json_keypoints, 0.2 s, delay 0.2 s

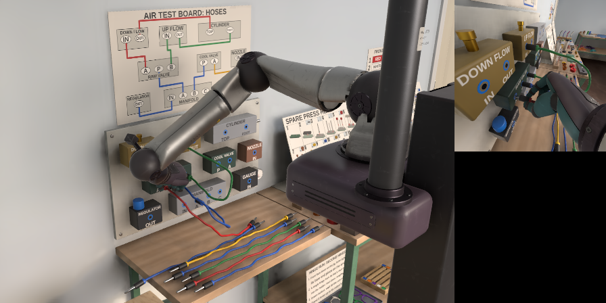R 618 135 1049, 58 -11 -80, 0 -99 14, 1, tips 15 36 124, 16 59 126, 7 44 67, -10 40 59, -21 40 53. Base. Camera -405 790 1604, 71 -61 -35, -66 -75 0
{"arm": {"points": [547.8, 148.6, 1145.7, 617.9, 145.1, 1047.9, 618.0, 124.7, 1050.8], "thumb": [14.6, 35.8, 124.1], "index": [16.1, 58.6, 125.7], "middle": [6.7, 44.2, 66.6], "ring": [-9.5, 40.3, 58.7], "little": [-21.2, 40.0, 53.4]}, "base": [0.0, 0.0, 0.000]}

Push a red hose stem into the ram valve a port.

{"arm": {"points": [563.7, 151.3, 1147.9, 633.9, 147.7, 1050.1, 634.0, 127.9, 1052.9], "thumb": [20.0, 71.6, 105.5], "index": [23.9, 19.9, 103.0], "middle": [6.7, 44.2, 63.6], "ring": [-9.5, 41.3, 56.7], "little": [-21.2, 41.0, 51.4]}, "base": [-0.2, 0.0, 0.000]}
